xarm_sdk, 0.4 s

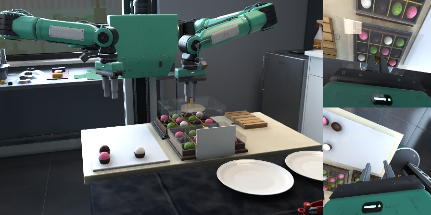R 509 -189 920, 1 0 -100, -84 -54 -1, 39. L 512 115 882, 0 0 -100, 6 -100 0, 14. Base. Camera 1707 -236 1205, -94 19 -28, 20 98 -2
right.set_servo_cartesian([509.1, -189.4, 919.9, -179.5, -0.1, -57.7])
right.set_gripper_position(299)
left.set_servo_cartesian([512.2, 114.7, 881.6, 180.0, -0.1, 3.3])
left.set_gripper_position(104)
base.move(0.0, 0.0, 0.0)

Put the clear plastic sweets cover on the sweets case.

right.set_servo_cartesian([509.2, -189.0, 919.8, -179.5, -0.2, -57.7])
left.set_servo_cartesian([502.4, 100.0, 859.9, 179.9, -0.1, 2.9])
left.set_gripper_position(0)
